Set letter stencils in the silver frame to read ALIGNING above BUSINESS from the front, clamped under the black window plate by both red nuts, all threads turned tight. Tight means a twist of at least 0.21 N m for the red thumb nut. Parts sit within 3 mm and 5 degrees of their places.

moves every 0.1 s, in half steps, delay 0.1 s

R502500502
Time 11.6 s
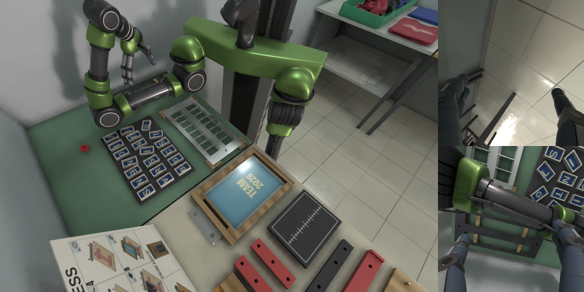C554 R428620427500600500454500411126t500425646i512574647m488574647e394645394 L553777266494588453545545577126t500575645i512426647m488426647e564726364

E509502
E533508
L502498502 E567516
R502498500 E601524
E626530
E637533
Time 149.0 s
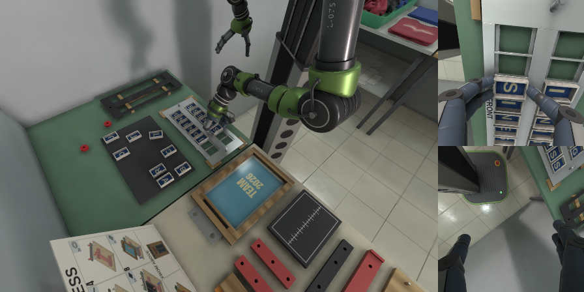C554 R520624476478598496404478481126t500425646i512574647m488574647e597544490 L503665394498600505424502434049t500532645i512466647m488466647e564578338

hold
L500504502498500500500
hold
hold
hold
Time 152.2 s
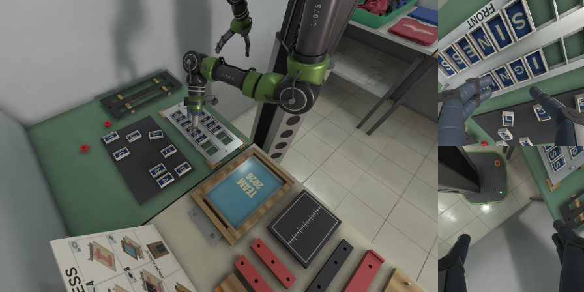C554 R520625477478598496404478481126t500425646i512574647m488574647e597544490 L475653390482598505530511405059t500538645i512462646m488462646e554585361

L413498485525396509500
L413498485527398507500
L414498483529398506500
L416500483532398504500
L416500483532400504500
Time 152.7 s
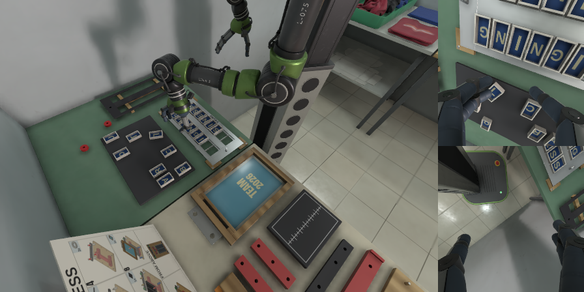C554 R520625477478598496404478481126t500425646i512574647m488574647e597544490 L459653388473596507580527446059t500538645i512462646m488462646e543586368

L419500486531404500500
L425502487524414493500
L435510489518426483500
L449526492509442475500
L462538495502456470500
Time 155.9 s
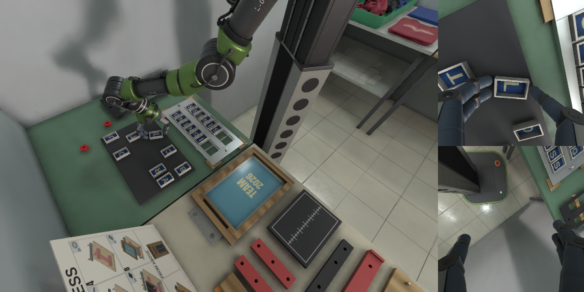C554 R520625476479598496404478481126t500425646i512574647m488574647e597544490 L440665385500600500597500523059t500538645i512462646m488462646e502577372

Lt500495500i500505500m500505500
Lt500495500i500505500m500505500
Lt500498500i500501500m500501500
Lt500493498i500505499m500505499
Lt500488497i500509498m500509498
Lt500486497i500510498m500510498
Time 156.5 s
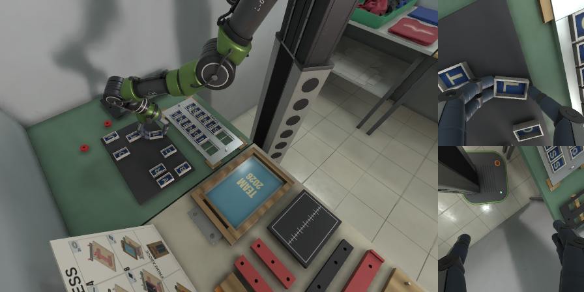C554 R520625477479598496404478481126t500425646i512574647m488574647e597544490 L440665385500600500597500523051t500534645i512466646m488466647e502577372

L502498500i500511498m500511498
L502488500501500504500
L502476500500500510500
L504462499500500518500
L504450499499500526500
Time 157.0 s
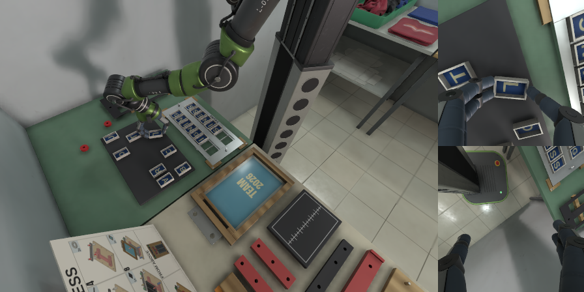C554 R520625477479598496404478481126t500425646i512574647m488574647e597544490 L439663385497600500597503523049t500533645i512467646m488467646e504578372

L506450499500500531500
L506456499500500529500
hold
L502486500
hold
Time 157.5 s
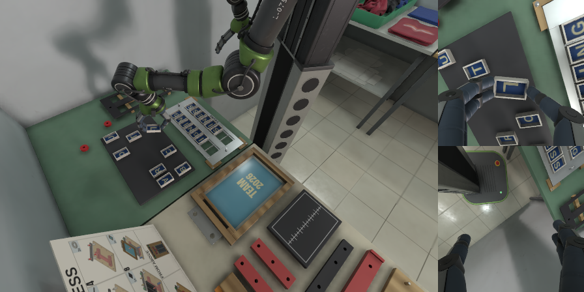C554 R520625476478598496404478481126t500425646i512574647m488574647e597544490 L440654385480598500595520523049t500533645i512467646m488467646e518583371

hold
hold
hold
B502504500
B508515499
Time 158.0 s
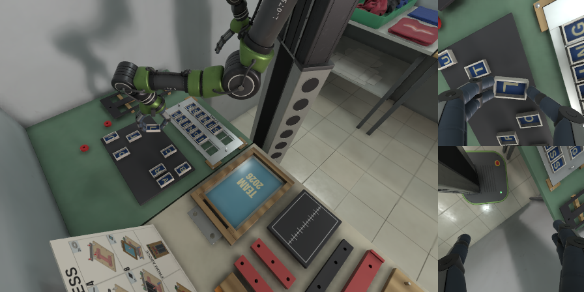C554 R520625476479598496404478481126t500425646i512574647m488574647e597544490 L440654385480598500595520523049t500533645i512467646m488467646e519583371

B514529497
B518537496
B517534497
B512522498
hold
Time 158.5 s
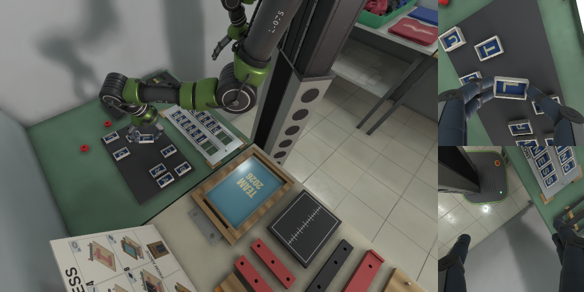C554 R516624458479598497404478481126t500425646i512574647m488574647e593544473 L435655368480598501596519522049t500533645i512467646m488467646e514583355

hold
hold
L504496509498500502500
hold
hold
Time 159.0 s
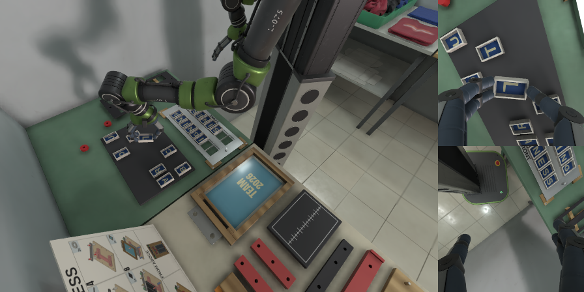C554 R517625462478597495404478482126t500425646i512574647m488574647e594544473 L435654372479598500595520522049t500533645i512467646m488467646e514583355

hold
hold
hold
hold
hold
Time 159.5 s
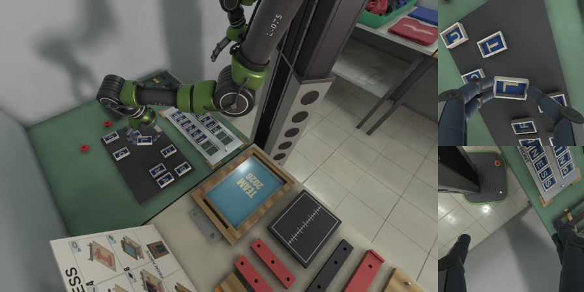C554 R516624460479598496404478482126t500425646i512574647m488574647e593544473 L435654369479598500595520522049t500533645i512467646m488467646e514583355

hold
hold
L505498497502506509500
L513496498503512519500
L524492501502526523500
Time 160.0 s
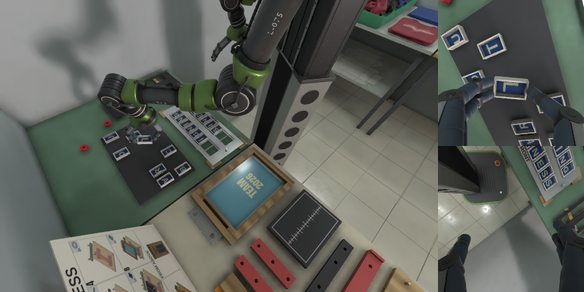C554 R516625460479598496404478482126t500425646i512574647m488574647e594544473 L435654370476597501595524520049t500533645i512467646m488467646e517583355

L536492503496538520500
L548492503490556512500
L558496503483570505500
L568498505477584502500
L574500506476592499500
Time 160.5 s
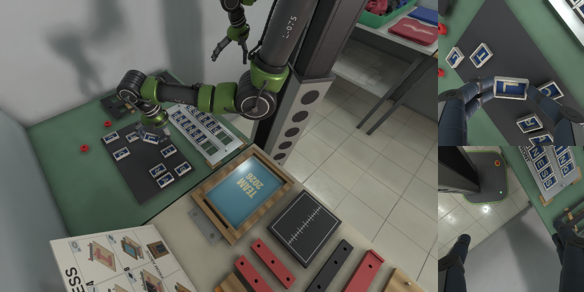C554 R516625461478598496404478482126t500425646i512574647m488574647e594544473 L443653370468595506594532487049t500533645i512467646m488467646e527585354

L578500507474598499500
L580500505474600499500
L580498505476600499500
L580500505476600498500
L580500505478602498500
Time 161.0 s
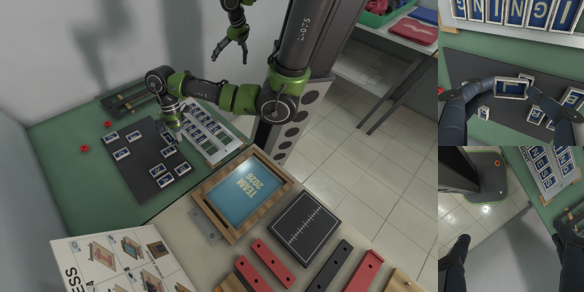C554 R516625461478598496404478482126t500425646i512574647m488574647e594544473 L459653372474596509562524425049t500533645i512467646m488467646e541586351

L580500507478602498500
L579500505480602498500
L578500507482602499500
L579500505484602497500
L578500507487602495500
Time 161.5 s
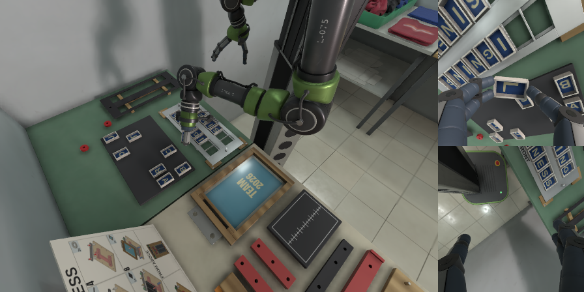C554 R516625461478598496404478482126t500425646i512574647m488574647e594544473 L477653373484598511489509401049t500533645i512467646m488467646e559582338

L575500504489598496500
L568502505491590494500
L558508503495578495500
L546512505497564493500
L534514502499546496500
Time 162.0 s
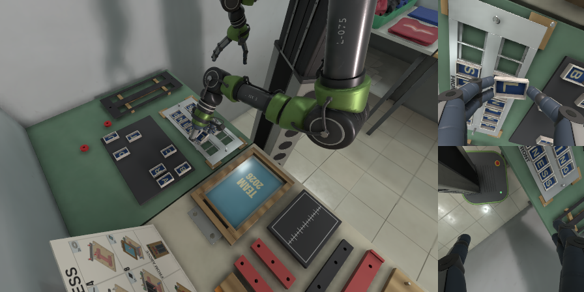C554 R516624460478598496404478482126t500425646i512574647m488574647e594544473 L491654374495599511434505425049t500533645i512467646m488467646e567577325

L522512502500530498500
L512508502
L506506501
hold
hold
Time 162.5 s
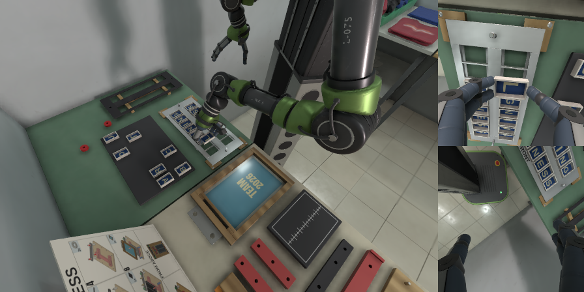C554 R516625460478598496404478482126t500425646i512574647m488574647e594544473 L494655375497599512425505434049t500533645i512467646m488467646e568575322

hold
hold
hold
L498500500
L496500499
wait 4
R498510500e500510500 L500510502e498510500
R498524500e500524500 L500524502e498524500
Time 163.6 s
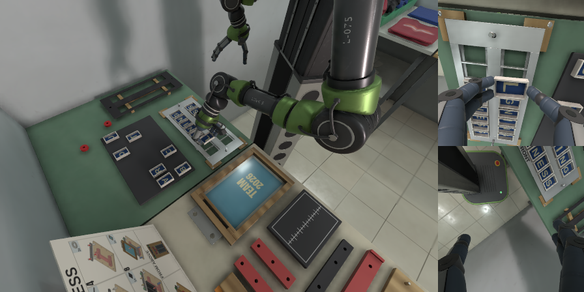C554 R516625460478598496404478482126t500425646i512574647m488574647e594544473 L494656374497599512425505434049t500533645i512467646m488467646e568575322

R498536500e500538500 L500536500e500538500
R500536500e500538500 L498536500e500540500
R500524500 L498524500
hold
L500504500
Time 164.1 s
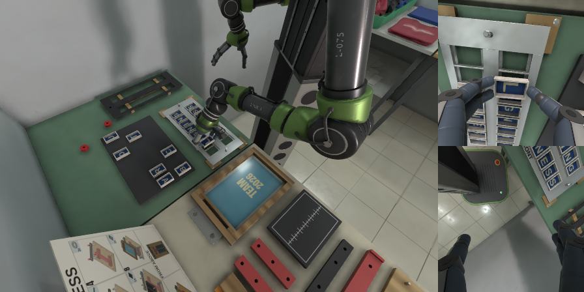C554 R516630460478598496404478482126t500425646i512574647m488574647e594550473 L493661375497599512425505434049t500533645i512467646m488467646e568581322

hold
hold
hold
L498508500500502498500
L498514500
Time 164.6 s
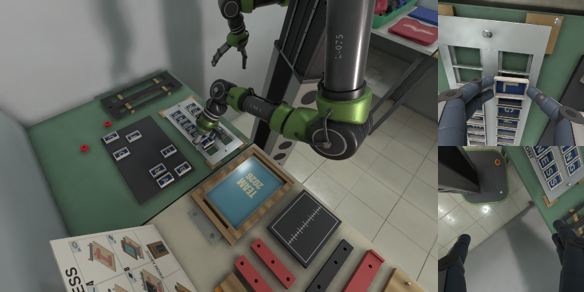C554 R516631460478598496404478482126t500425646i512574647m488574647e593550474 L494662375497599512425505434049t500533645i512467646m488467646e568581322

L498516502
L498512500
L497508495
L498506491498500500500
L497504493490500498500
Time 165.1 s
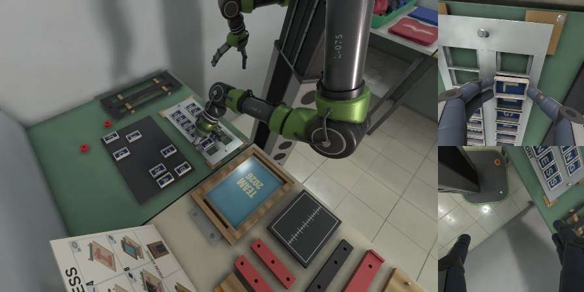C554 R516631460478598496404478482126t500425646i512574647m488574647e593550474 L493664374498599512424506435049t500533645i512467646m488467646e568582323

L498504500483500495500
L497506504481500494500
L497506506483500495500
L499504504488500498500
R498500500 L500504502
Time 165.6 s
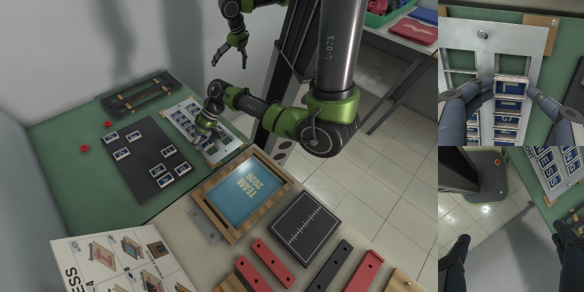C554 R516631461478598496404478482126t500425646i512574647m488574647e593550474 L493665374501600501425501434049t500532645i512466646m488466646e562584325

hold
hold
hold
L500500500
hold
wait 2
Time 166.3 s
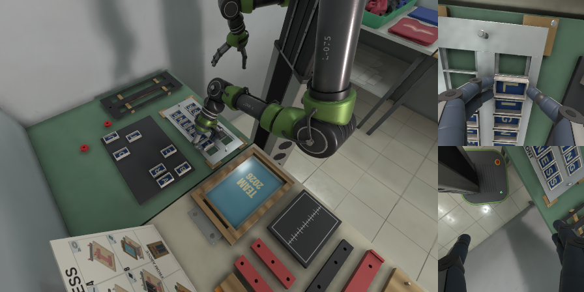C554 R516631460478598496404478482126t500425646i512574647m488574647e593550473 L493665374501600500424500434049t500533645i512466646m488466646e562584325

Lt500490498i500510498m500510498
Lt500496499i500504499m500504499
Lt500501500i500499500m500499500
Lt500502500i500498500m500498500
Lt500503500i500497500m500497500
Li500497500m500497500
hold
Li500499500
hold
L498492500
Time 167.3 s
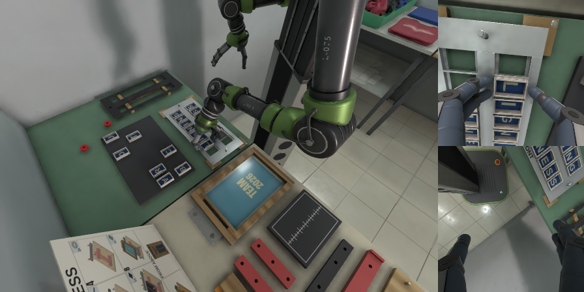C554 R516631460478598496404478482126t500425646i512574647m488574647e593550473 L493665374501600500424500434057t500536645i512463646m488463646e562584325

L496482499
L480468500t500502500m500501500
L459460502m500500501
L424464506
L391476508500502500500
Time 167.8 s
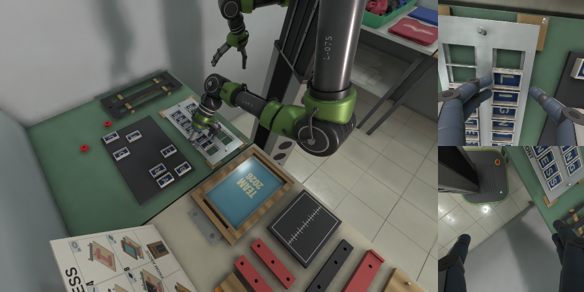C554 R516631460478598496404478482126t500425646i512574647m488574647e594550473 L488659374501600500424501435059t500538645i512463646m488462647e562585329

L356490509
L333496509
L319498509
L313498508498502502500
L313500510
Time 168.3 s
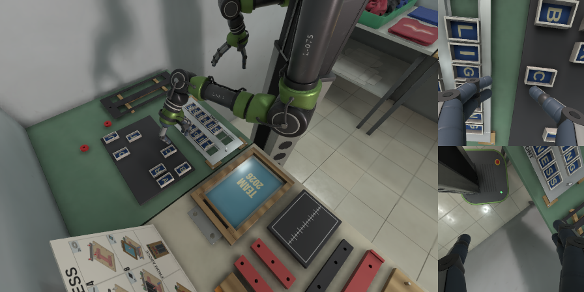C554 R516631461478598496404478482126t500425646i512574647m488574647e594550473 L456658376501600500424501435059t500538645i512463646m488462647e544591348

L313500510500504502500
L315498510
L315498510
L321498511
L329500511500502502500
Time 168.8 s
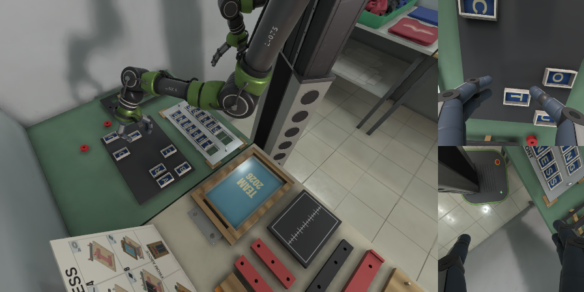C554 R516631461478598496404478482126t500425646i512574647m488574647e594550473 L422658378501600500423501437059t500538645i512463646m488462647e518590359

L354506509
L382512508
L424514506
L458514504
L484510501
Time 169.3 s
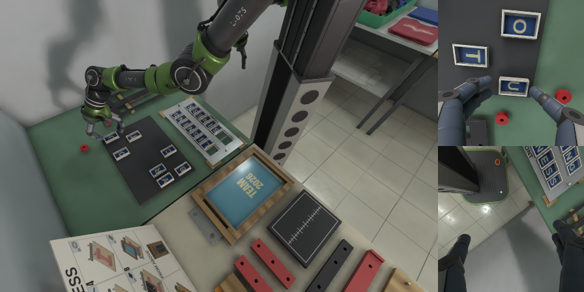C554 R516631461479598496404478482126t500425646i512574647m488574647e594550473 L395661380501600500422501437059t500538645i512463646m488462647e486575367

hold
L500500500
hold
hold
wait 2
L504498499
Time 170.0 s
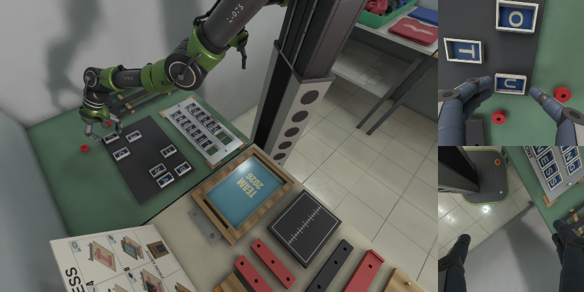C554 R516631461479598496404478482126t500425646i512574647m488574647e594550473 L394661380501600500422500437059t500538645i512463646m488462647e484574368

hold
hold
hold
L504508501
L504516501
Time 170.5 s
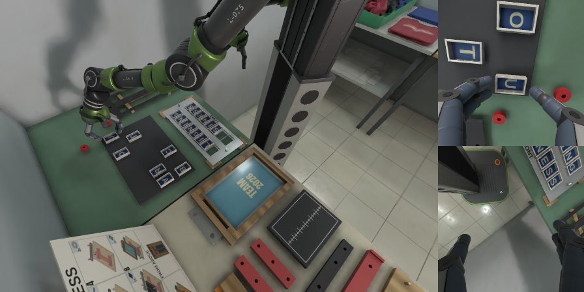C554 R516631461479598496404478482126t500425646i512574647m488574647e594550473 L394661380501600500422500437059t500538645i512463646m488462647e485574368

L504520501
L502516500
hold
L502504498500500502500
hold
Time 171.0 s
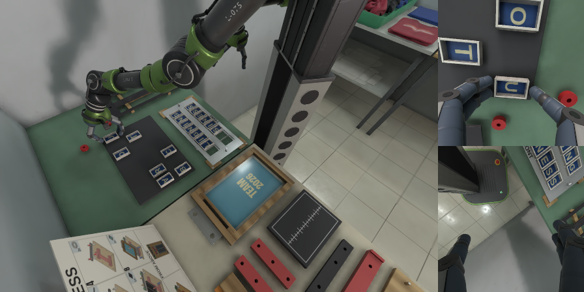C554 R516631461479598496404478482126t500425646i512574647m488574647e594550473 L394665380501600500422500437059t500538645i512463646m488462647e483573368

hold
hold
Lt500496500i500504500m500505499
Li500505500
Lt500495501m500505500
Lt500496500i500505500m500505500
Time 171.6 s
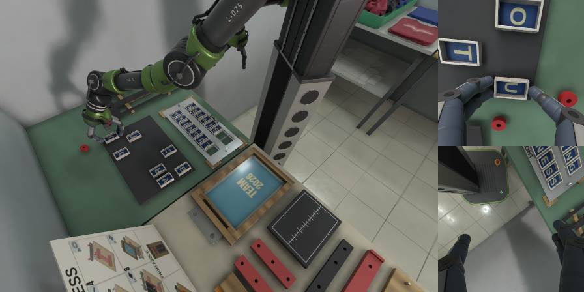C554 R516631461479598496404478482126t500425646i512574647m488574647e594550473 L395665380500600500422500437053t500536645i512465646m488466646e484574368

Lt500498500i500501500m500501500
Lt500493499i500505500m500505499
Lt500488497i500509498m500509498
Lt500487497i500510498m500510498
Lt500486497i500511498m500511498
L502486500
L504474499t500487497
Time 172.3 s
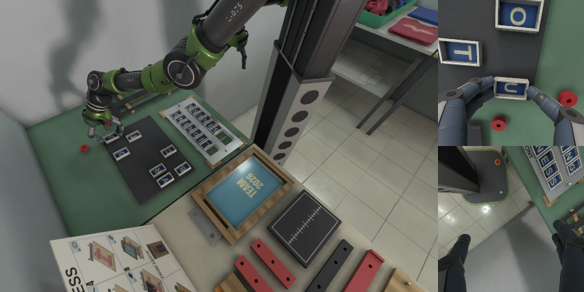C554 R516631461479598496404478482126t500425646i512574647m488574647e594550473 L395665380500600500422500437049t500533645i512467646m488467646e484574368

L516460501
L533454500502500500500
L564464504
L593476505
L629490508504500501500
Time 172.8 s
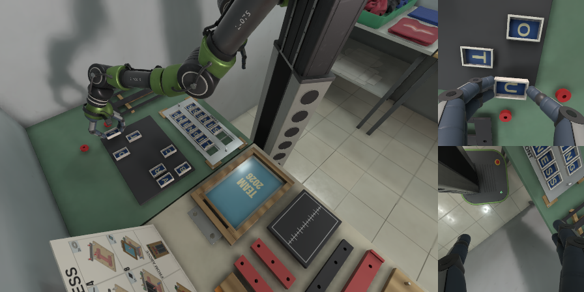C554 R516631461479598496404478482126t500425646i512574647m488574647e593550473 L400658380500600500422500437049t500533645i512467646m488467646e492579366

L653496510
L671500510506498501500
L679500511
L683500512506498499500
L683500512506498499500
